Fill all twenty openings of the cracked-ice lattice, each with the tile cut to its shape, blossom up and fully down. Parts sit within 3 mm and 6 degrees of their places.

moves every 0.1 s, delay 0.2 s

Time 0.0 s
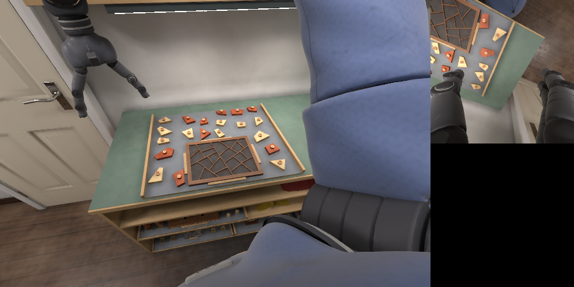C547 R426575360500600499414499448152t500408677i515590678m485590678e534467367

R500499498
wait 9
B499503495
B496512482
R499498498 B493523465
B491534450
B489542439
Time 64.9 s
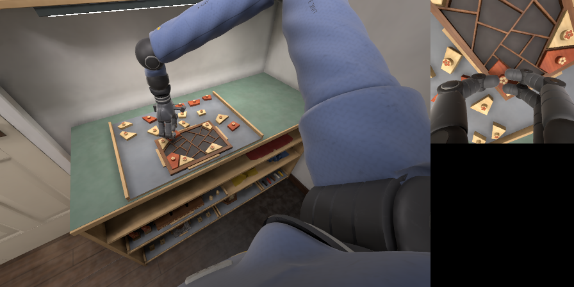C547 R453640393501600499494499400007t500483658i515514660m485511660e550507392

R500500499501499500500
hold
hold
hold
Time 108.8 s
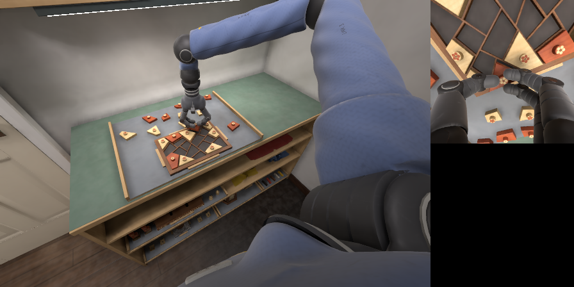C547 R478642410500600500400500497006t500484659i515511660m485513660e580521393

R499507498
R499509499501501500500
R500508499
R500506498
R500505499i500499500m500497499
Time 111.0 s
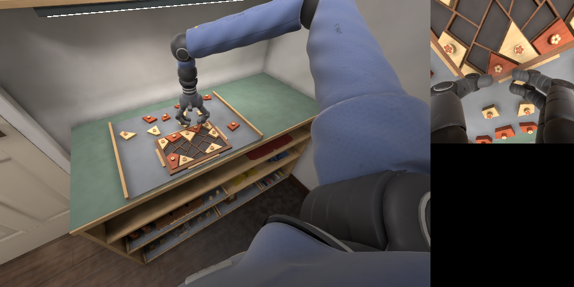C547 R472641418500600500400500501030t500473659i515526660m485525660e570520395

R468502544501504500500e455507505
R476505532501503500500e464510504
R487505519e478510503
R493501510e489505501
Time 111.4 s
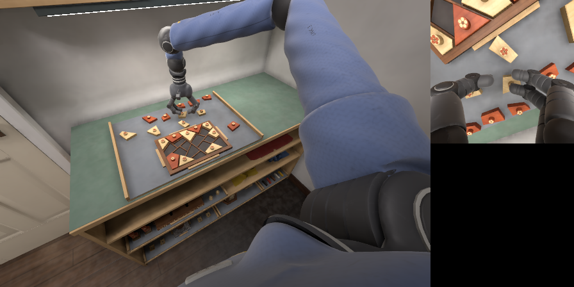C547 R459642437500600499400500507030t500473659i515526660m485525660e553523397

R498500503
R499499499
hold
hold
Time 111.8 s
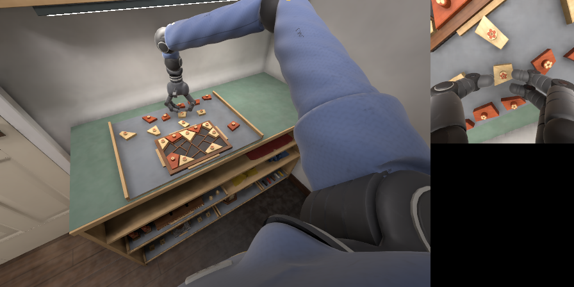C547 R456643442500600499400500508030t500473659i515526660m485525660e550523397

hold
R500499499
hold
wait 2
R500504498t500506500i500496500m500495500
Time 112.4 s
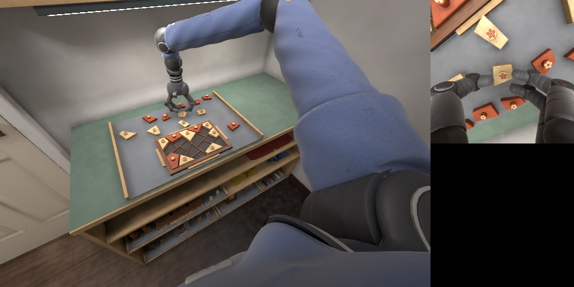C547 R456643442500600500400500508030t500473659i515526660m485525660e550523397

R500510498
R500512499i500496500m500495500
R500509499t500503500i500496500m500495500
R499504499t500502500i500496500m500495500
Rt500502500i500496500m500495500
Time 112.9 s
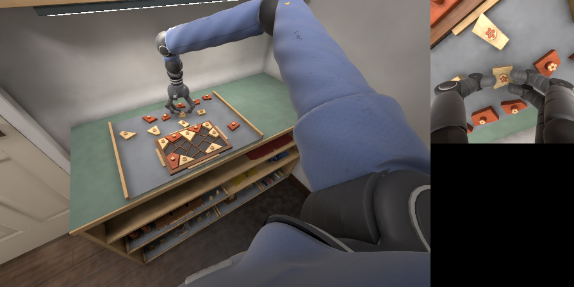C547 R456648442500600500400500508020t500479659i515522660m485520660e550526397

Rt500503500i500496501m500495500
Rt500504500i500496501m500495500
Rt500504500i500495500m500495500
Rt500499500i500495500m500498500
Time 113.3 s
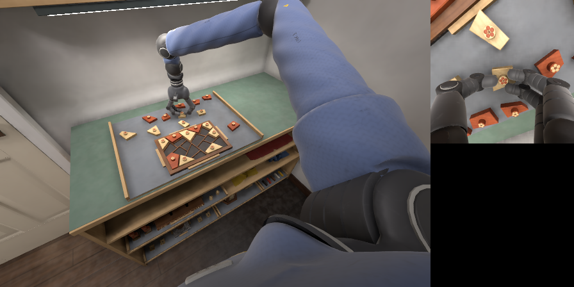C547 R456649442500600500400500508012t500481659i515517660m485514660e550526398

Ri500495500m500501500
Rt500501499i500500499m500499499
R500498498t500504498i500500499m500498499
Ri500501499
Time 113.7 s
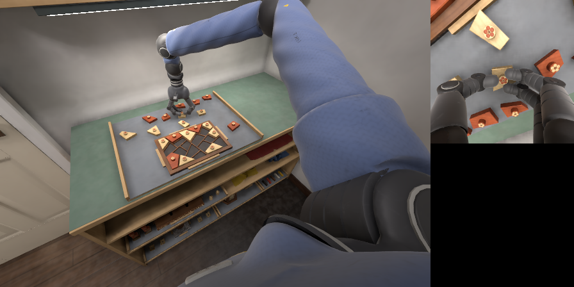C547 R456648442500600500400500508009t500481659i515513661m485513660e550526398

R500496499t500503499
R500493499t500501500i500499500
R500489499
R500486498t500501500
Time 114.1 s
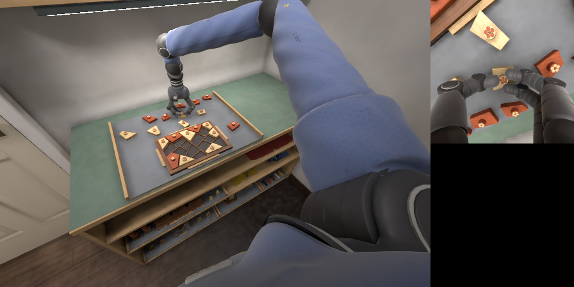C547 R456648442500600500400500508007t500484658i515514660m485512660e550526397

R500485498i500499500m500499500
R500485499t500503500i500497500m500497500
R500488499t500505500i500495500m500496500
R499491499
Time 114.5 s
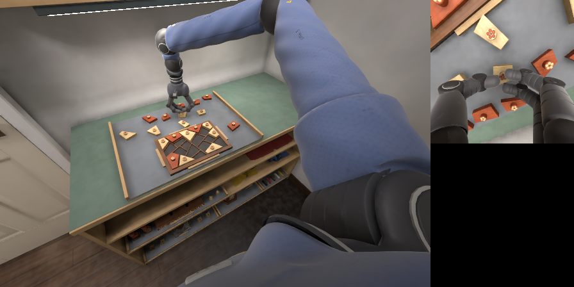C547 R456643442500600500400500508004t500485658i515513660m485510660e551523397

Rt500504500i500496500
Rt500499500i500499500m500500501
Rt500501499i500499499m500498499
Rt500501499i500499499m500498499
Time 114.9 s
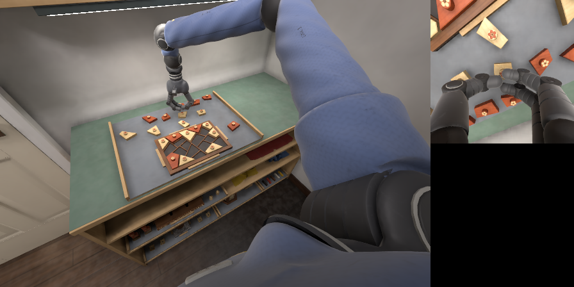C547 R456640442500600500400500508000t500489658i515508660m485507660e551522397

hold
R500500499t500501500i500501500m500501500
R500504499t500494501i500507501m500507501
R500506499t500486502i500515501m500516501
R499505499t500483502i500516501m500518501
R499502499t500488501
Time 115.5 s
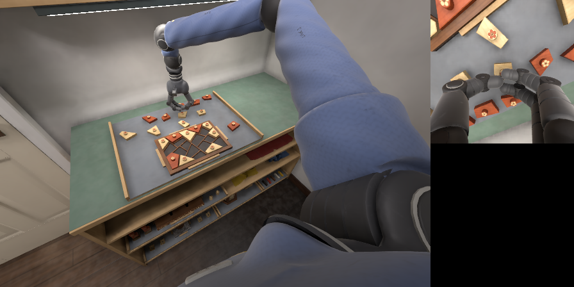C547 R456641442500600500400500508000t500490658i515509659m485507659e551523397

R500500498
R500499498t500499499
Ri500501500
hold
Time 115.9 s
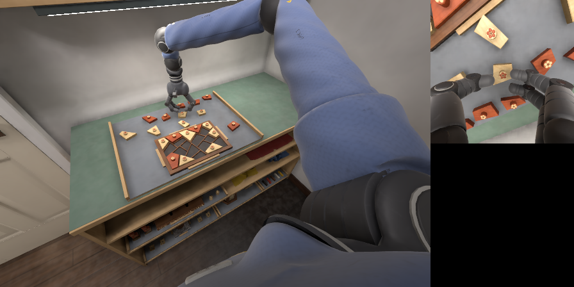C547 R456643442500600500400500508028t500474659i515524660m485525660e551524397

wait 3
R500504498t500505501i500495500m500495500
R500510498t500505501
R500512498t500505500i500495500m500495500
R500509499t500503500i500495500m500495500
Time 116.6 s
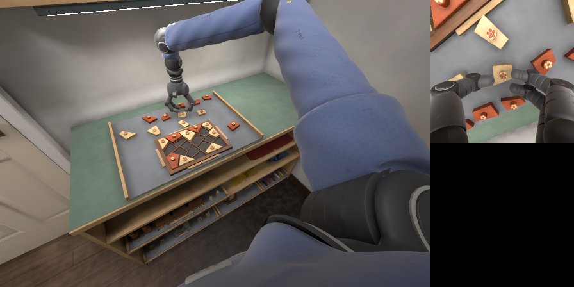C547 R456645442500600500400500508025t500476659i515523660m485523660e550526397

R500504498t500503500i500495500m500495500
R500501498t500503500i500495500m500495500
Rt500504500i500495500m500495500
Rt500504500i500495500m500495500
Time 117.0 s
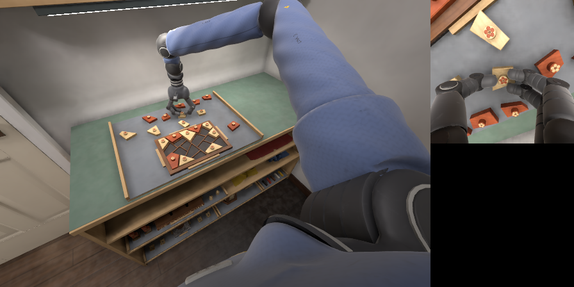C547 R456648441500600500400500508014t500480659i515517660m485517660e550527398

Rt500504500i500495500m500494500
Rt500499499i500495499m500500499
Rt500501498i500499499m500498498
R500499499t500502498
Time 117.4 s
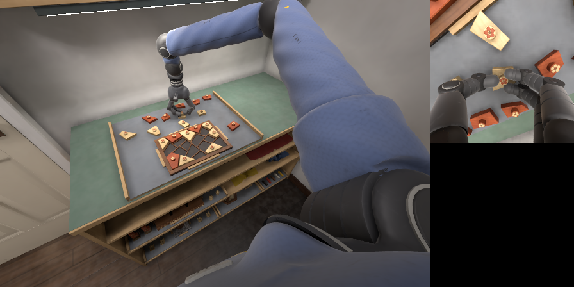C547 R456648442500600500400500508007t500483660i515512661m485513661e550527398

R500498499
Rt500502499m500499500
R500497498
hold
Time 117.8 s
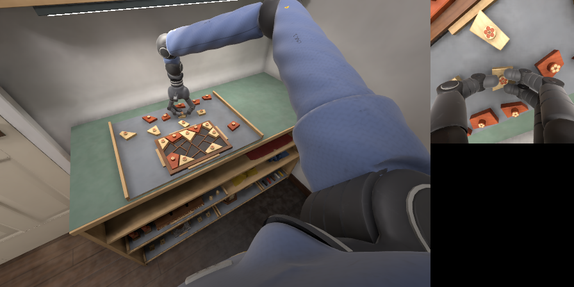C547 R456649442500600500400500508007t500483659i515512660m485513660e550527398

hold
R499497499
R499496499
R500494499
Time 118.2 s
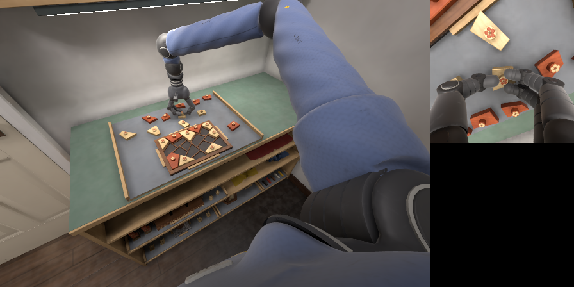C547 R456648441500600500400500508007t500483658i515512660m485514660e550527398

R500490498
R500486498
R499485498
R499485499e497492498
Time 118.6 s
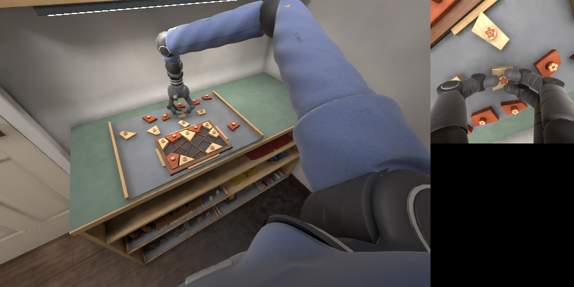C547 R456646441500600500400500508007t500483658i515512660m485514660e551526397

R500488499e498493498
R500491499e499497499
R500495499e497503501
Re497503501
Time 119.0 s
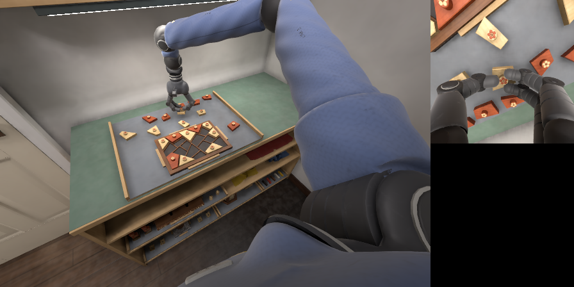C547 R456641441500600500400500508007t500483658i515512660m485514660e551522397

hold
hold
R504498493501496500500
R510497487501491500500
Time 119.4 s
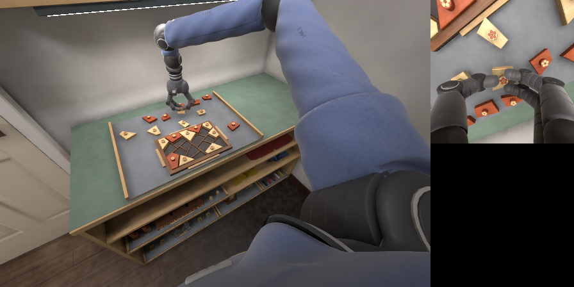C547 R456640442500600500400500508007t500483658i515512660m485514660e551522397

R521495476500482500500
R530494466499473500500e536490495
R538495457499466500500t500501500i500499499m500498499e544489493
R543496453500463500500t500502500i500498499m500497498e548490491
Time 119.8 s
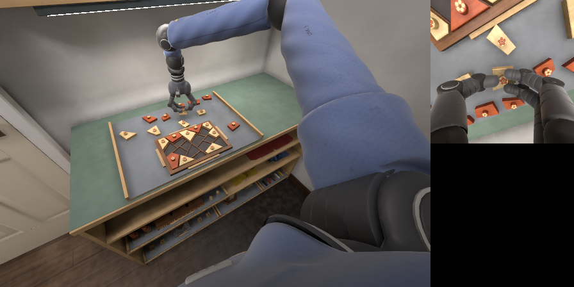C547 R462640435500600500401500489007t500483658i515512660m485514660e562519395

R544498451500461499500e549493490
R541500454499463499500e544496490
R533502462499470499500m500497499e536499491
R525504472499478499500t500502499
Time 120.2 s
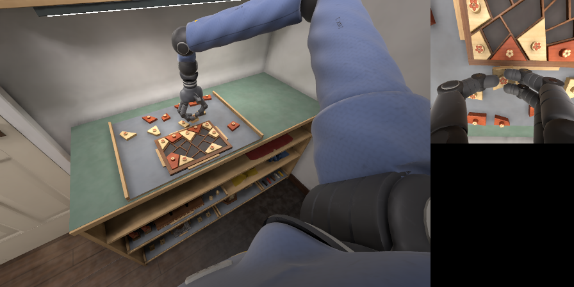C547 R479639416499600501420500440007t500483659i515512660m485513660e582515391

R515507482499486499500
R507507490499493499500
R503505495499497499500
hold
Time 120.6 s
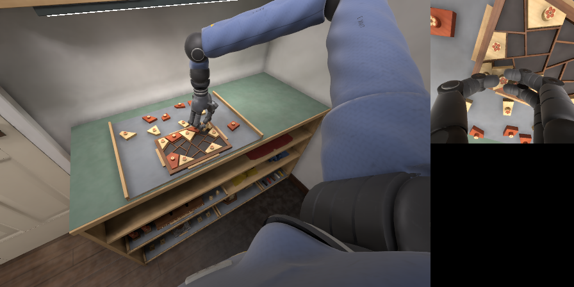C547 R488641407499600501440500420007t500483659i515512660m485513660e589516389

hold
hold
hold
hold
hold
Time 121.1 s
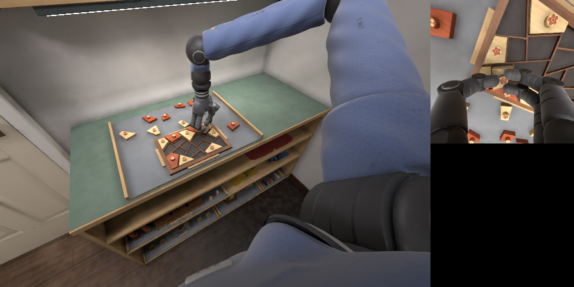C547 R489642406500600500441500419007t500483659i515512660m485513660e589516389

R500503499500500501500
R500507498
R500509498
R499507498
R499505499
R499503499
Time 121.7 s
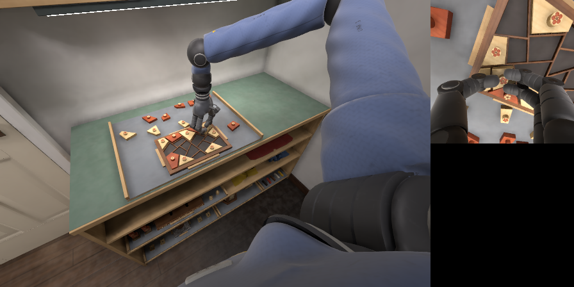C547 R489645406499600500441499419007t500483659i515512660m485513660e589518390

R500502498
hold
hold
hold
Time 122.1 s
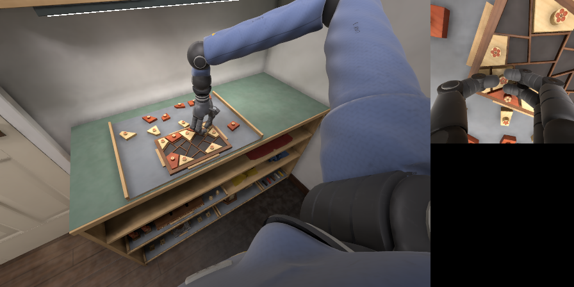C547 R489646406499600500441500419006t500483658i515512660m485512660e589519391

R499500499t500501500m500499500
Rt500500501i500499500m500499500
Rt500498500i500502500m500502500
Rt500497500i500503500m500503500
R500500499499500500500t500495500i500505500m500505500
Rt500491500i500510500m500510500
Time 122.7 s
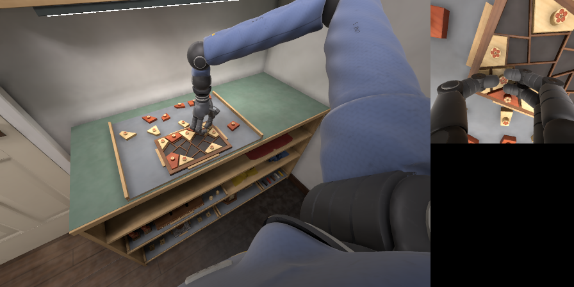C547 R489646406499600500441500419008t500483659i515513660m485513660e589519391

Rt500488502i500511500m500510500
R499497499t500488502
R499488499t500490502i500504500e503495498
R499479500t500493501e504490496
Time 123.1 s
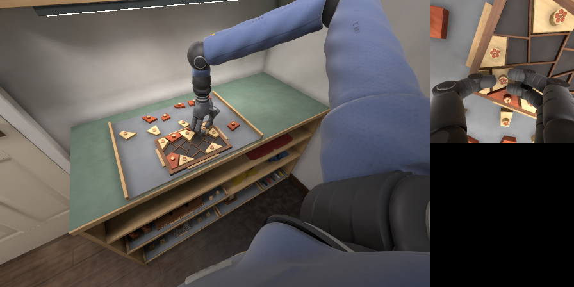C547 R489646406499600500441499419025t500475658i515522660m485522660e589519390

R499477499500500500500t500500499e503490496
R500482499500500499500t500505499
R500490499t500506499
hold
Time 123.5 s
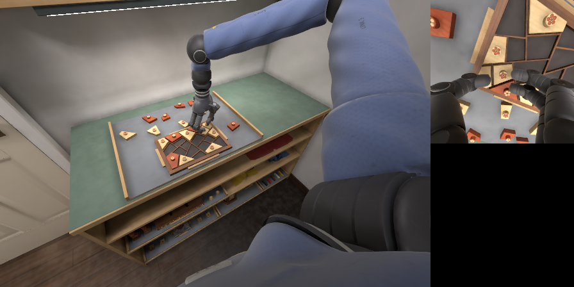C547 R489640406499600500441499419034t500468659i515525660m485525660e590515389

Rt500502500
hold
R500498499501500500500
hold
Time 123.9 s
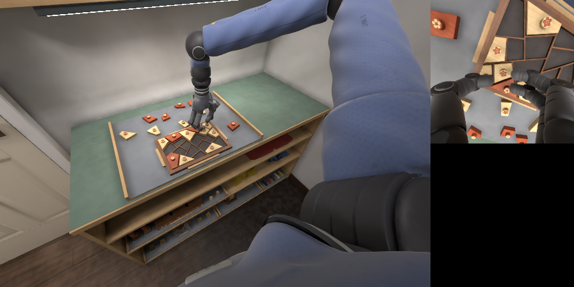C547 R489638406500600500441499419029t500473658i515525660m485525660e590514389

R499498498
hold
hold
hold
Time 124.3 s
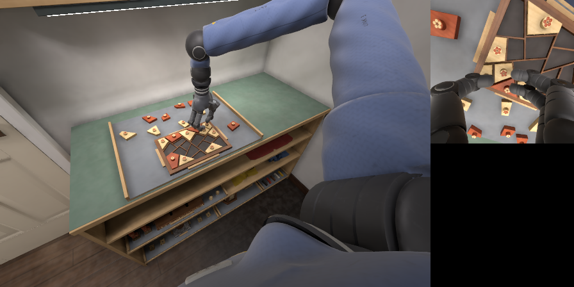C547 R489638406500600500441500419029t500473659i515525660m485525660e590514389

R499502505500497500500
R498504513500494500500
R496504526500489499500
R493502538500483499500e485498504
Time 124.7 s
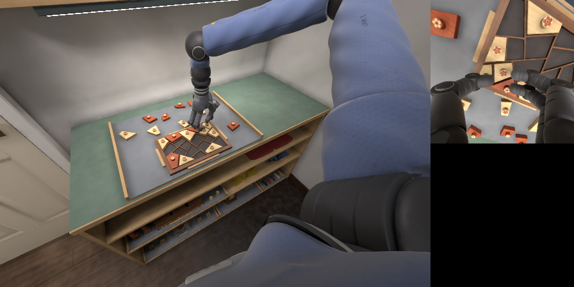C547 R489639408500600500443500418029t500473659i515525660m485525660e589515389

R491500548500478500500e478497505
R491498554501476500500e474499506
R491498556501476500500e475508508
R491500553501477500500e476516510
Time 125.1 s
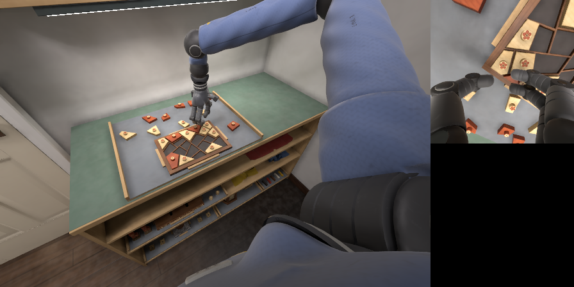C547 R486641425500600499466499406029t500473659i515525660m485525660e580514391

R493504543501480500500
R495506531502485500500
R496504517502491500500
R498501508
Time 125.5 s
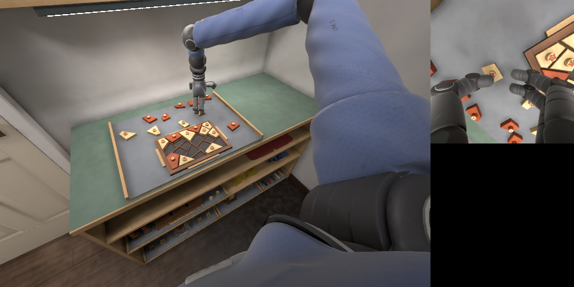C547 R483642445500600498497498400029t500473659i515525660m485525660e571518394

R499499502501499500500
R500499500
hold
R500499499501500500500
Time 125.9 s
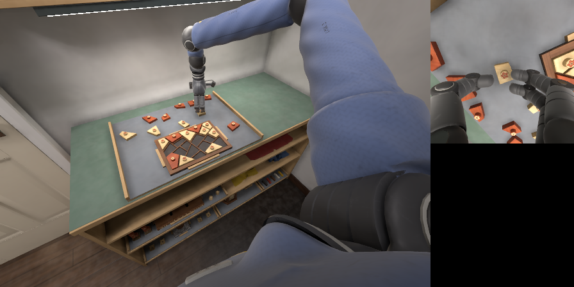C547 R482643449500600499502499400029t500473659i515525660m485525660e569518394

R499498498
hold
hold
hold
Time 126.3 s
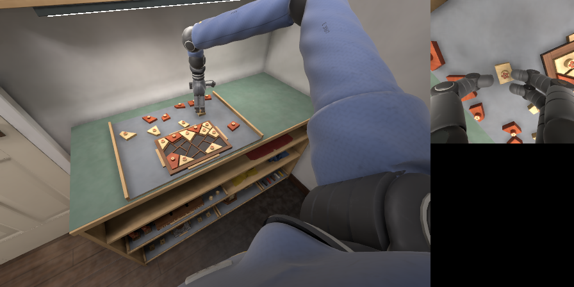C547 R482644449500600500502500400029t500473659i515525660m485525660e569518394

R501504497t500505500i500495500m500495500
R502510496
R502512496i500495500m500495500
R501508497t500503500i500495500m500495500
R500504498t500503500i500495500m500495500
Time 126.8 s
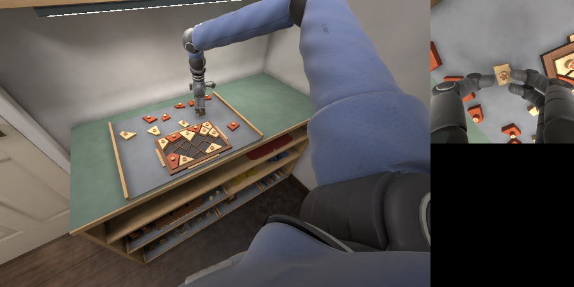C547 R482647448500600500502500400021t500477658i515521660m485521660e570520395

Rt500503500i500495500m500495500
Rt500504500i500495500m500495500
Rt500504500i500495500m500495500
Rt500504500i500495500m500495500
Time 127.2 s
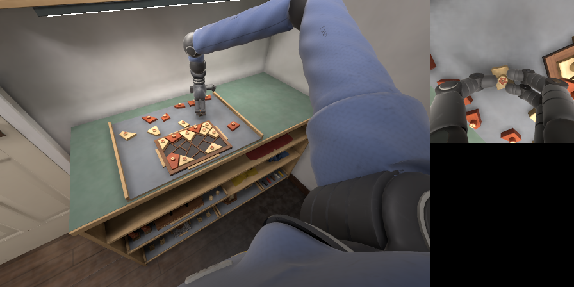C547 R483649448500600500502500400013t500480659i515516660m485516660e570521395

Rt500499500i500495500m500499500
R500498499t500501499i500499499m500499499
Rt500502498
Rt500502498i500501499
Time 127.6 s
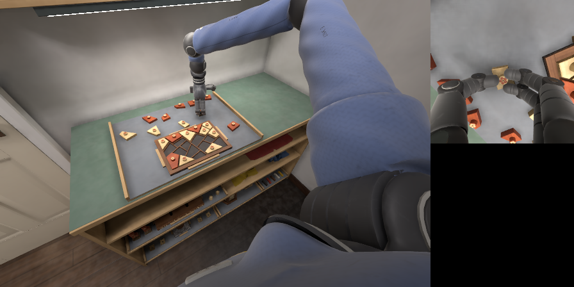C547 R483649448500600500502500400008t500482659i515512661m485512661e570521395

R499497498t500503499i500499500m500498500
R499495498i500498499
R500493499
R500490499i500497499m500498499
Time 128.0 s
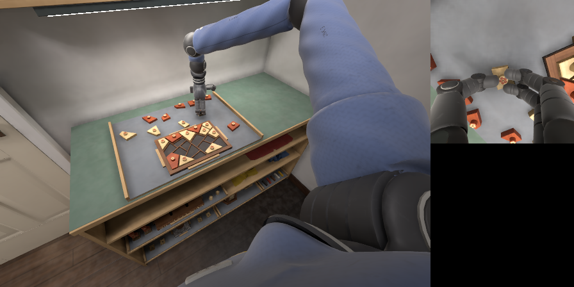C547 R482648448500600500502500400007t500483658i515513660m485512660e570521395

R500487499
R500485498
R500484498
R499487499
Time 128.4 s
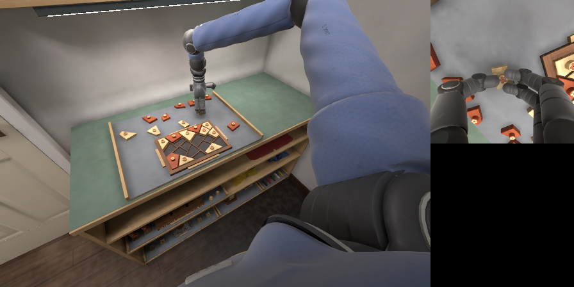C547 R483645448500600500502500400005t500484658i515512660m485512660e571519394

R499491499
hold
R500497499
hold
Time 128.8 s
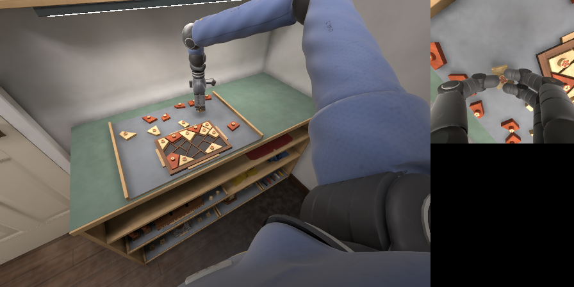C547 R482640448500600500502500400005t500484658i515511660m485512660e571517394

hold
R501495492500503500500e501498499
R503492484500507500500
R506490471500513500500
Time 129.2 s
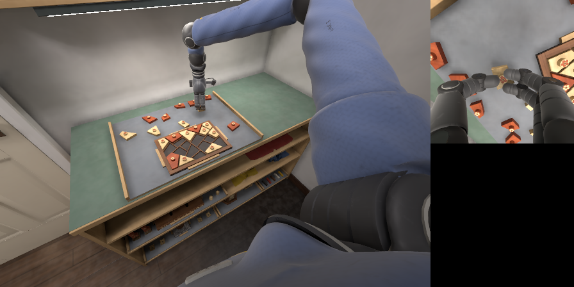C547 R483640447500600500501500400005t500484658i515511660m485512660e572517393

R509492460499519500500
R512496450499525500500e527506496
R513499443499528500500t500502499m500498499e529506495
R514499440499530500500e529507494
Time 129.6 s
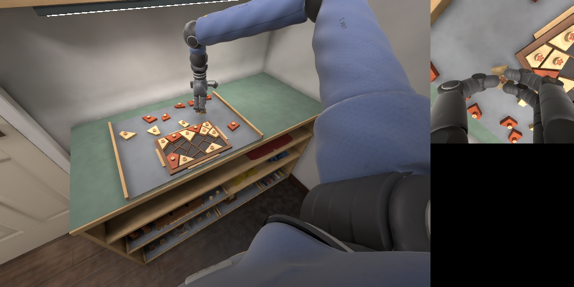C547 R486637432500600500475500403005t500484658i515511660m485512660e582516391

R514499439498530500500m500497499e527508494
R513499441498529499500
R512499445498527499500
R510502455498522499500
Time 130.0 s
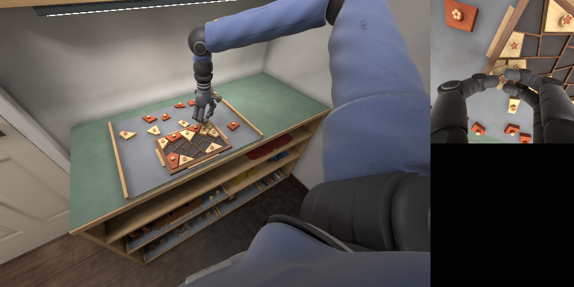C547 R492637408500600500437500422005t500484658i515511660m485511661e593518389

R507505466498516500500e510507498
R504507479499510500500
R502507488499505500500
R500504494499502500500
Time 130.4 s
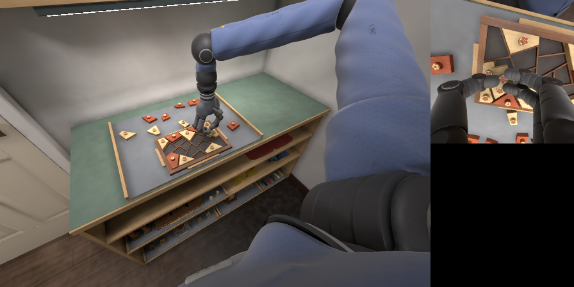C547 R496639394500600499420500440005t500484658i515511660m485511661e598520388

hold
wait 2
R500499499
hold
hold
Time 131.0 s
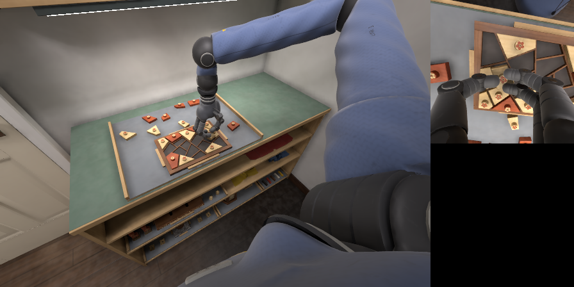C547 R496641393500600498419499442005t500484658i515511660m485511661e598521388

hold
R499503499
R499507499
R500509499500499499500
R500508499
R500506499
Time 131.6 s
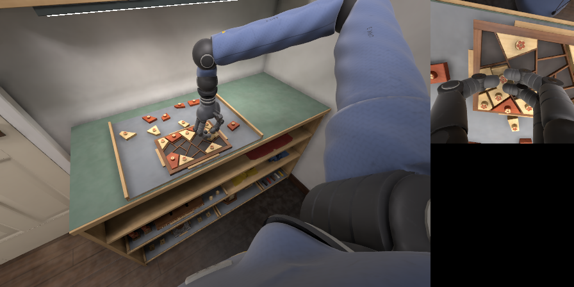C547 R496643393500600498419499441005t500484658i515511660m485511661e597523389

R500503499
R500502499
hold
R500502500
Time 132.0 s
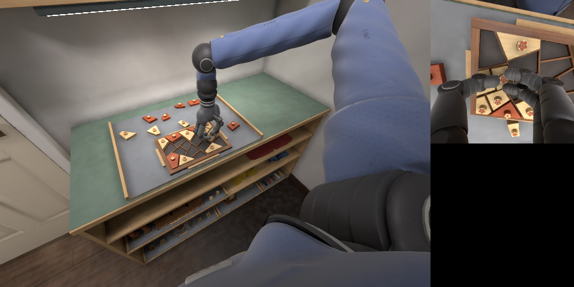C547 R496645393501600498419500441005t500484658i515512660m485511660e597524389

hold
hold
R500496499
R501490499
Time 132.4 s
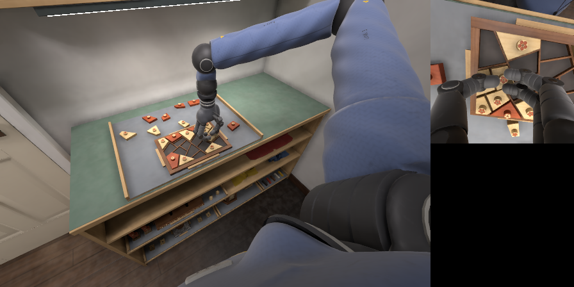C547 R496645393501600498419499441005t500484658i515512660m485511660e597524390

R500487499
R500488499m500499499
R499492498
hold
